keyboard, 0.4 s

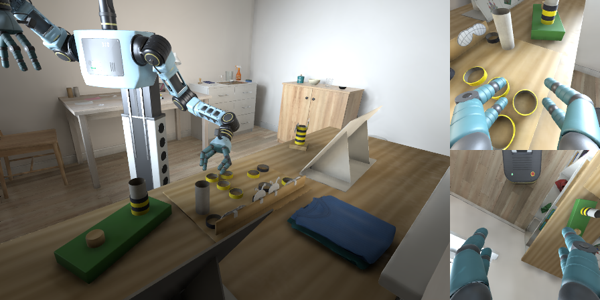R -598 53 713, 0 100 0, 95 0 -32, 112, tips 19 -66 131, 19 66 131, -19 66 131, -19 -66 131. L -38 418 821, -31 61 -73, -92 0 40, 58, tips 19 37 131, 19 -37 131, -19 -37 131, -19 37 131. Base. Camera 478, 1 39 92, 100 -3 0

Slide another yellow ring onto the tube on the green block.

L> a3 f22 s4 x6 thumb 0 -2 0 index 0 3 0 middle 0 3 0 ring 0 -3 0
